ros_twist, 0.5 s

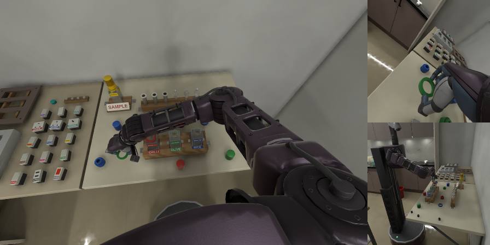R 405 126 82, 1 0 -100, 33 95 0, 24, tips 13 14 91, 13 64 92, 5 37 55, -8 34 50, -18 34 45. Base. Head -19 58. Camera 117 -23 661, 51 -17 -84, -32 -95 0

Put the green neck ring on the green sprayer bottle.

twist: {linear: {x: -0.001, y: -0.175, z: 0.126}, angular: {x: 0.00, y: 0.01, z: 0.51}}
gripper: {position: 0.009}
thumb: {thumb_x: 0.001, thumb_y: 0.007, thumb_z: -0.001}
index: {index_x: 0.001, index_y: -0.007, index_z: -0.003}
middle: {middle_x: 0.000, middle_y: 0.001, middle_z: -0.002}
ring: {ring_x: 0.001, ring_y: 0.002, ring_z: -0.004}
little: {little_x: -0.001, little_y: 0.001, little_z: -0.002}
cmd_vel: {linear: {x: 0.000, y: 0.000}, angular: {z: 0.000}}
head: {pan: 0.00, tilt: 0.00}
